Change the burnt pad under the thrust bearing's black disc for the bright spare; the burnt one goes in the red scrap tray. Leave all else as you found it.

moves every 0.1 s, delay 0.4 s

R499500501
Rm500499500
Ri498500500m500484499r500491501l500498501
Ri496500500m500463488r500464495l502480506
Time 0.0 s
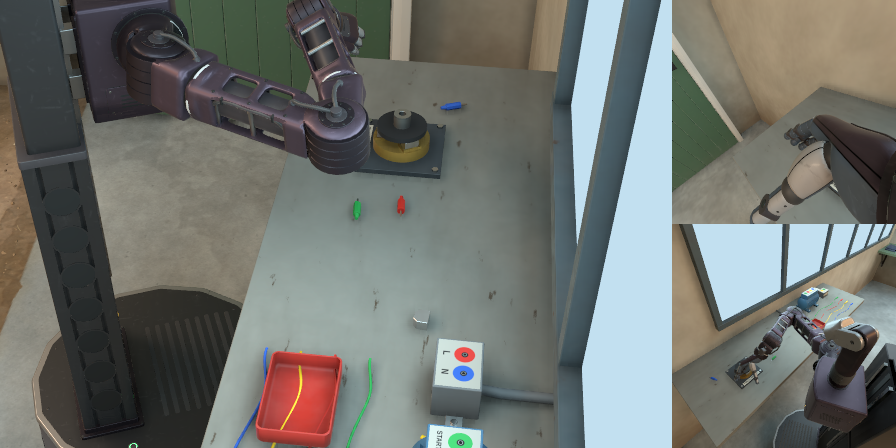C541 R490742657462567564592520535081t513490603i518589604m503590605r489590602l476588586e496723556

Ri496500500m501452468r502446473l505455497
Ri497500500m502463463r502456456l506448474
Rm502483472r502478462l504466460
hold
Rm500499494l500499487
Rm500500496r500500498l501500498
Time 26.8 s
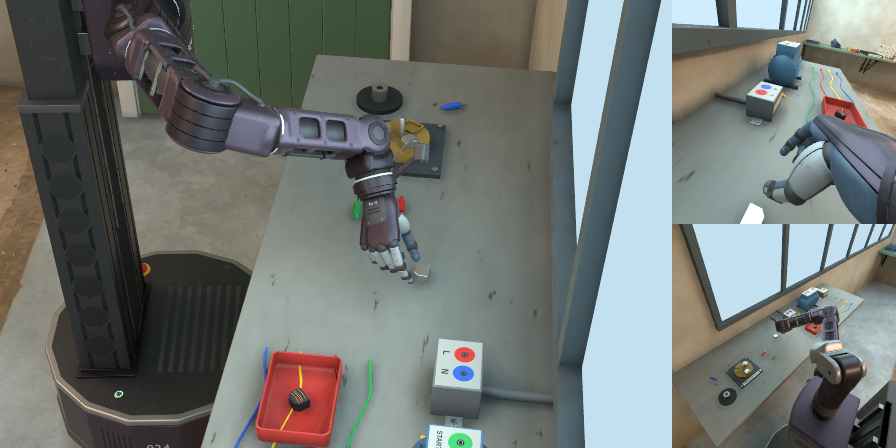C541 R523771541548587487475500403022t512515604i513563606m505536562r492534556l482532550e450707547

hold
B501504500
B503516500
B506531500
B508544500
B509550501
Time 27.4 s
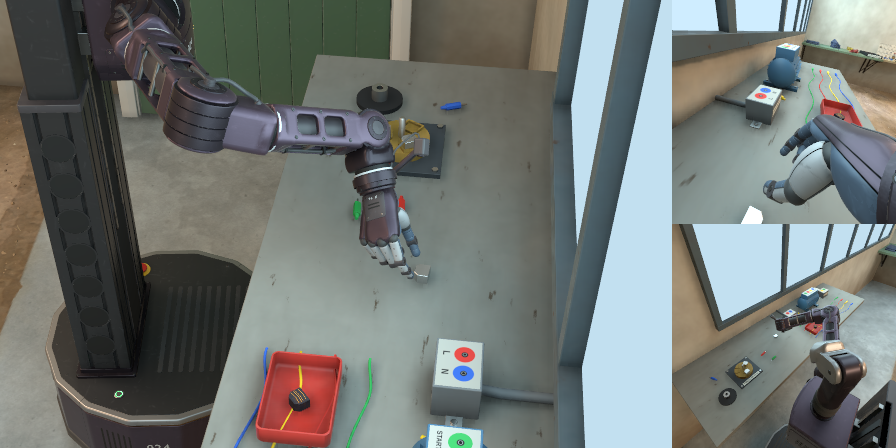C541 R523769541548587487475500403022t512515604i513563606m505536562r492534556l482532550e450707547

B509549501
B508541500
B505527500
hold
hold
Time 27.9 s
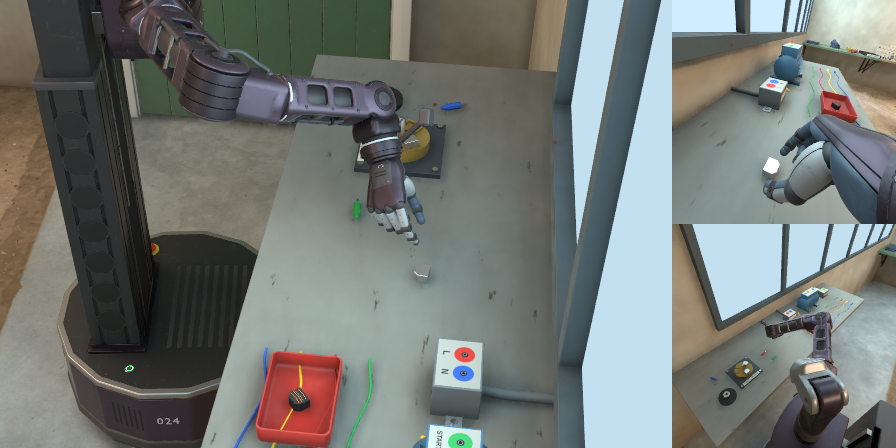C541 R527769562548587487475500403022t512515604i513563606m505536562r492534556l482532550e453707565

hold
hold
hold
hold
hold
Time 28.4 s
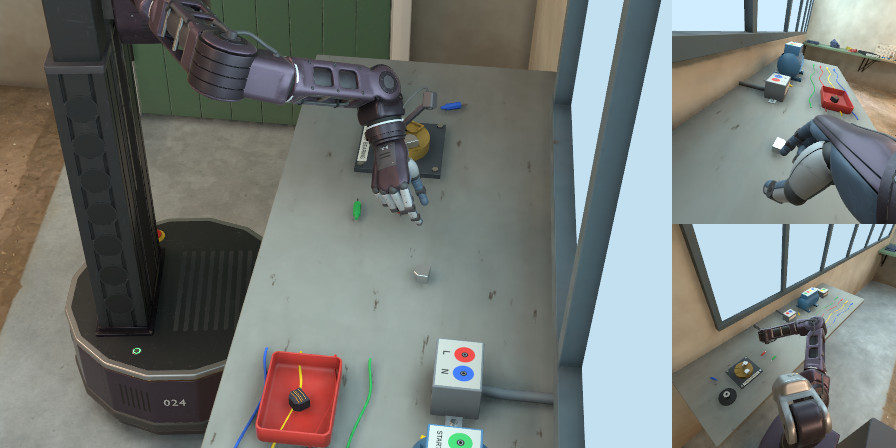C541 R528770570548587487475500403022t512515604i513563606m505536562r492534556l482532550e455707577

hold
R500499497501500504500
R502498492502500508500
R503497486503500512500
R504498483504501516500
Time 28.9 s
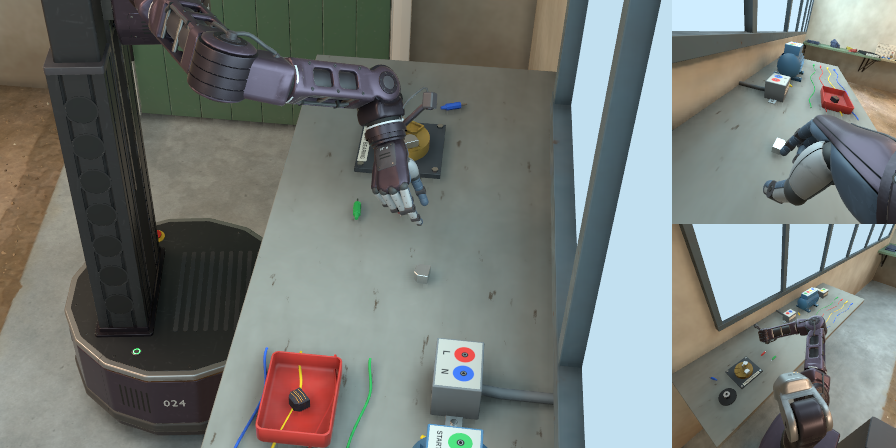C541 R528769570548587487475500403022t512515604i513563606m505536562r492534556l482532550e455707577

R504498481504501517500
R504498482504500517500
R504497481505500517500
R504497481505500518500
R504498481504500517500e529498520
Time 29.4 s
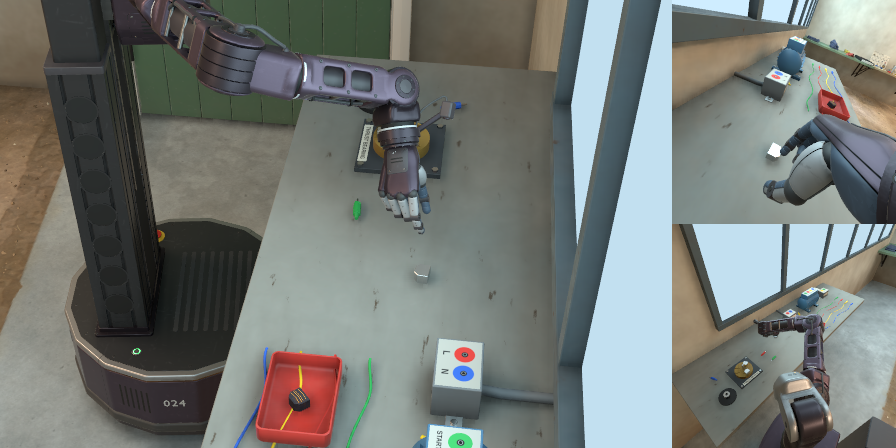C541 R529769564531595492474500403022t512515604i513563606m505536562r492534556l482532550e458705578

R504500482504500517500e533503524
R503503484504500515500e531510524
R501509487503500512500e527519520
R499513493501500507500e518517513
R498514498e507513505
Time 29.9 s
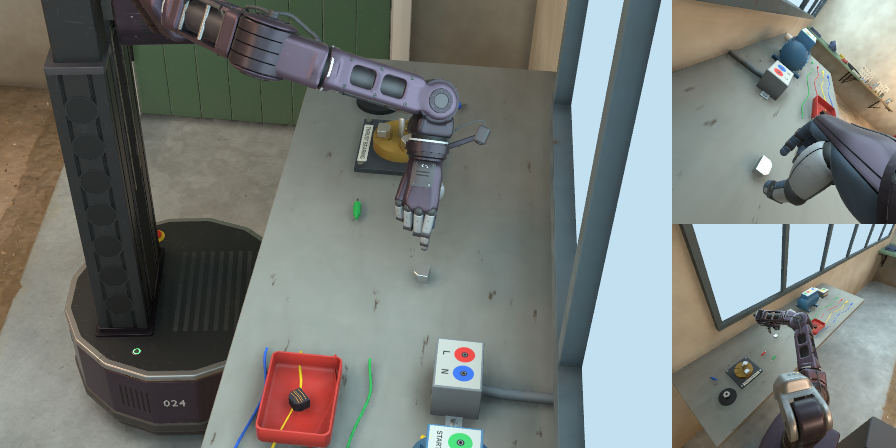C541 R530769555501600500474500403022t512515604i513563606m505536562r492534556l482532550e469704586

R498508501
hold
hold
hold
R498506501
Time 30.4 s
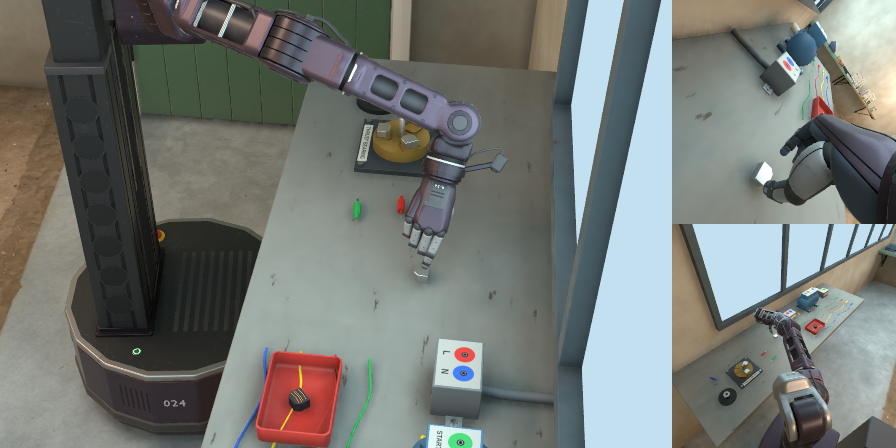C541 R530774550486599504474500403022t512515604i513563606m505536562r492534556l482532550e480710594

R497514501
R497517501
R497515501
R498511502
R498507502t500505500i500494500e498509497
R498504501
